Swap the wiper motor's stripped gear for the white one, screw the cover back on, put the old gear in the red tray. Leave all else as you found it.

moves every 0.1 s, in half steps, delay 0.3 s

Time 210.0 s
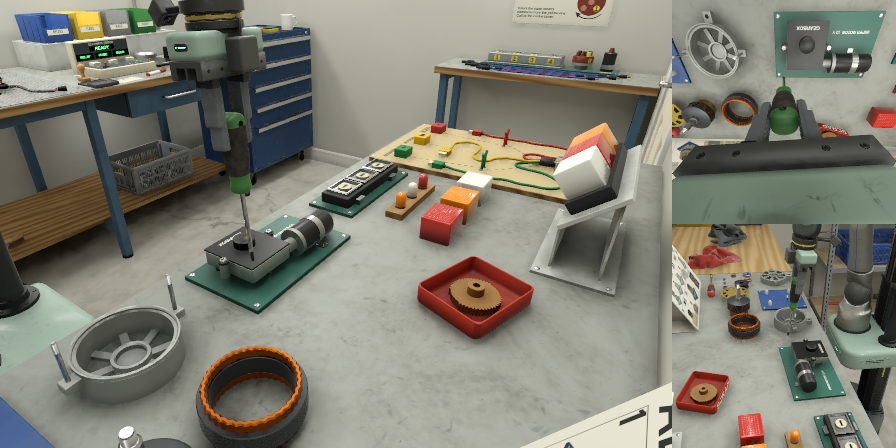C529 R468545383506600493539505592031e377496368

R528508488479408505500
R530510487477408506500
R528508488475408506500
R529508489472408510500
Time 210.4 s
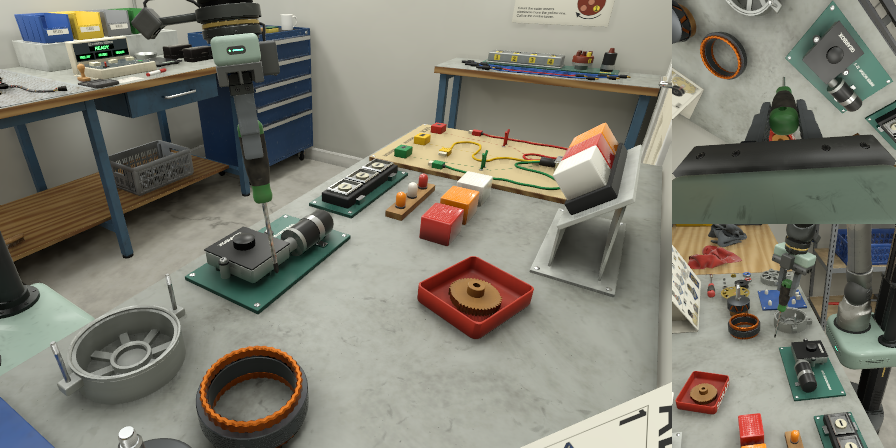C529 R475546380511598486468516593031e381497367

R529510489469410512500
R534512489466412511500
R536516485461416510500
R543524485455418509500
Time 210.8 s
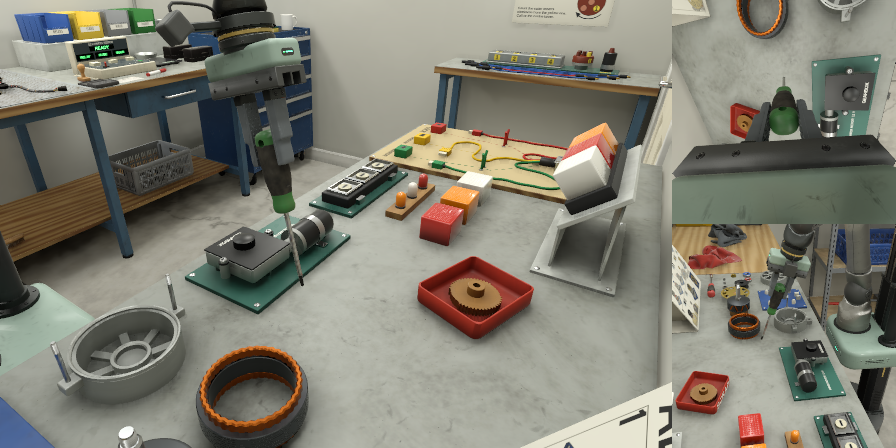C529 R481548377518596478415527546031e384498367

R550532484448422510500
R552538483445430509500
R546552482454448508500
R536566482469468505500
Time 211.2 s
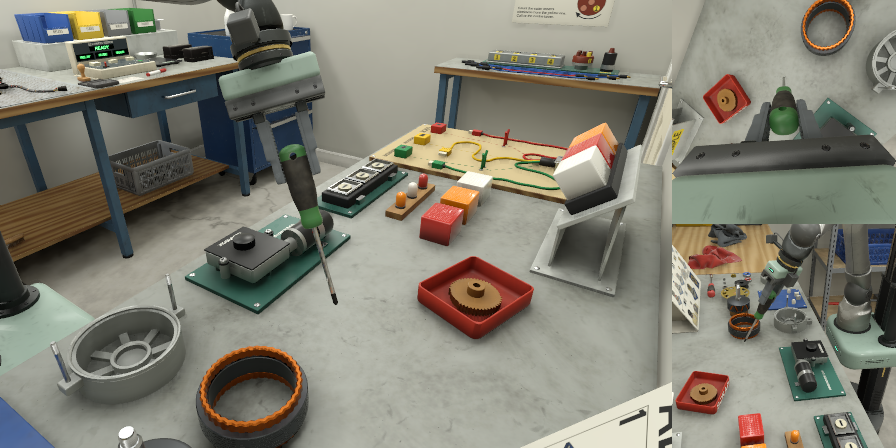C529 R490552374529589465405522478031e387499367

R525576483484484501500
R512580489
R495578506
R479578522
